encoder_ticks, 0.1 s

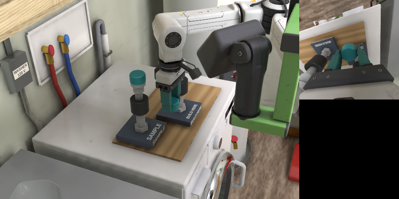R joints 73 93 -89 110 -87 90 -137, 720 -119 149, 0 0 -100, 9 100 0, 47. Torso joints 401. Base. Camera 348 756 799, 38 -74 -56, -90 -42 -5
2874,3108,1032,3304,1061,3067,487,47,401,0,0,2048

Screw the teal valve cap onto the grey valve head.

2890,3161,1093,3269,1131,3113,444,37,401,0,0,2048
